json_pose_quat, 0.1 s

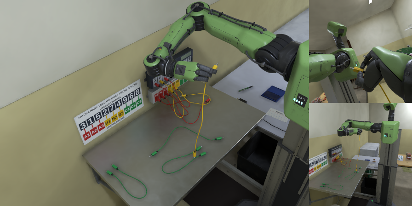R 238 -274 509, -83 45 -33, 28 85 45, 2, tips 18 35 106, 19 57 108, 7 46 62, -10 44 55. Base. Camera 798 263 1030, -38 -66 -65, -83 55 -8
{"arm": {"position": [0.238, -0.274, 0.509], "rotation": [0.508, 0.003, -0.816, -0.277], "gripper": 0.002, "thumb": [0.018, 0.035, 0.106], "index": [0.019, 0.057, 0.108], "middle": [0.007, 0.046, 0.062], "ring": [-0.010, 0.044, 0.055]}, "base": [0.000, 0.000, 0.000]}

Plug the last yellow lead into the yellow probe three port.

{"arm": {"position": [0.237, -0.273, 0.509], "gripper": 0.000, "thumb": [0.020, 0.046, 0.100], "index": [0.021, 0.046, 0.101], "middle": [0.007, 0.046, 0.061], "ring": [-0.010, 0.043, 0.055]}}
